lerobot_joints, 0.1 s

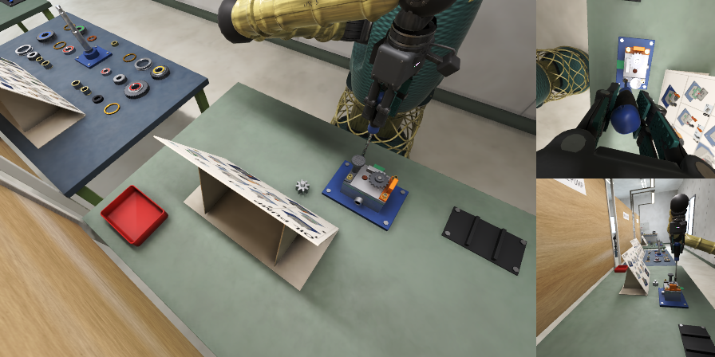R joints 112 27 104 95 -67 -111 -173, 663 -9 279, 0 1 -100, 92 -39 0, 31. Torso joints 408. Base. Camera 1113 -21 674, -44 -29 -85, -43 90 -8
{"j1.pos": 112.0, "j2.pos": 27.0, "j3.pos": 103.9, "j4.pos": 94.5, "j5.pos": -67.0, "j6.pos": -110.9, "j7.pos": -172.6, "grip.pos": 28, "t1.pos": 407.9, "forward.pos": 0.0, "left.pos": 0.0, "turn_left.pos": 0.0}

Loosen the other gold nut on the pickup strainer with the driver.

{"j1.pos": 112.1, "j2.pos": 27.1, "j3.pos": 103.9, "j4.pos": 94.8, "j5.pos": -67.3, "j6.pos": -110.7, "j7.pos": -172.6, "grip.pos": 38, "t1.pos": 407.9, "forward.pos": 0.0, "left.pos": 0.1, "turn_left.pos": 0.0}
